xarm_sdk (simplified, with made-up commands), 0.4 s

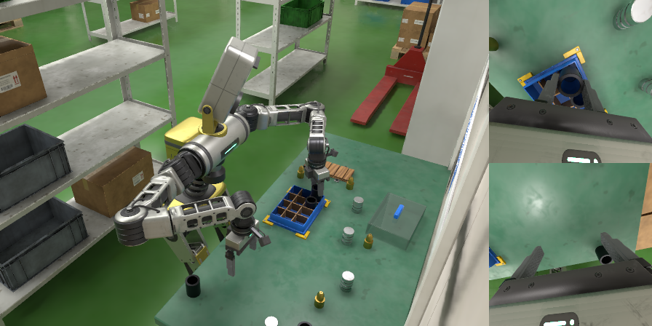R 341 -301 142, 0 0 -100, -3 -100 0, 110. L 383 203 82, 9 11 -99, 76 -65 0, 44. Base. Camera 758 -1018 1059, -41 71 -57, 86 51 1
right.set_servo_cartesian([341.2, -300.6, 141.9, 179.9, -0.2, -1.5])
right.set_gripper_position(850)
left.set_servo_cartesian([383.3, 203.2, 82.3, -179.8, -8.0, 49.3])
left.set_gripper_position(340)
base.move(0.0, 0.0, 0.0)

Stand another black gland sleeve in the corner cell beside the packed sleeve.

right.set_servo_cartesian([341.0, -300.7, 142.0, 180.0, -0.2, -1.5])
left.set_servo_cartesian([382.6, 203.4, 55.9, -179.8, -8.0, 49.3])
left.set_gripper_position(262)
base.move(-0.1, 0.0, 0.0)
